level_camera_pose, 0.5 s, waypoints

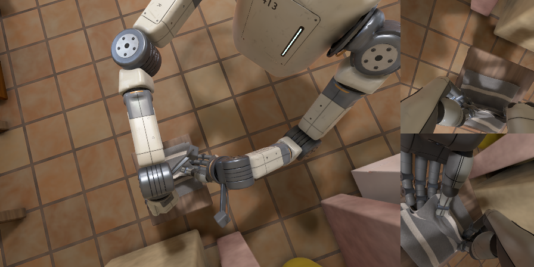R -131 617 -53, -54 82 20, 47 49 -74, 0, tips 15 42 125, 22 53 126, 2 47 126, -13 47 121, -28 49 110. L -47 620 -10, -86 49 13, -48 -87 11, 0, tips 15 -40 125, 21 -51 126, 4 -48 126, -12 -47 121, -27 -49 110. Camera 977, -1 99 16, 100 1 0
R467654237446582520547549426000t500500500i500500500m500500500r500500500l500500500 L488655247414549513452413511000t500500500i500500500m500500500r500500500l500500500

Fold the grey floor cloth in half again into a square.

R467655236446582520547548426000t504532484i497479491m502491495r500501501 L488656247414549513452413511000t504467484i497520491m501510494r500499500
